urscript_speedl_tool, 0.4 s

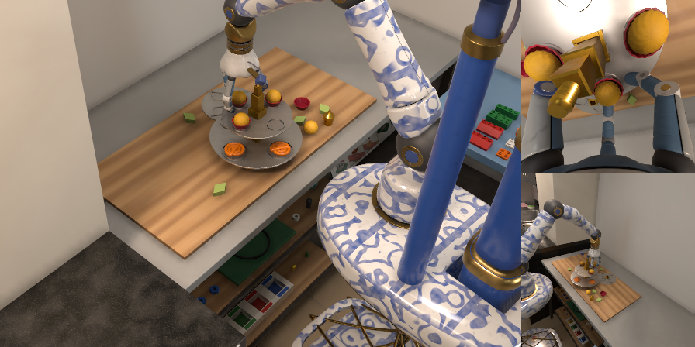R -15 1058 1318, 0 100 -1, -100 0 -6, 55, tips 0 -36 147, 31 18 146, -31 18 147. Base. Camera 1188, 3 71 71, 100 -4 0

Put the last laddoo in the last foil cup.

speedl(in_tool([-0.016, -0.017, -0.084, 0.00, 0.00, 0.00]), a=5)
rq_move(156)
set_thumb([0.000, 0.000, 0.000])
set_index([0.000, 0.000, 0.000])
set_middle([0.000, 0.000, 0.000])
set_base([0.000, 0.000, 0.000])
